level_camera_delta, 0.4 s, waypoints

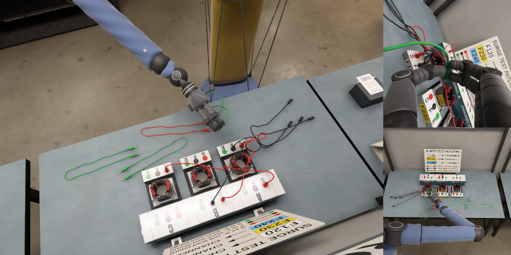R 79 816 426, 64 31 -71, -22 -80 -55, 3, tips 0 -14 158, 15 12 159, -15 12 160. Base. Camera 992, -4 89 46, 100 5 0

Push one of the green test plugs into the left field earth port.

R517567455535534422497t500508495i500493496m500492496
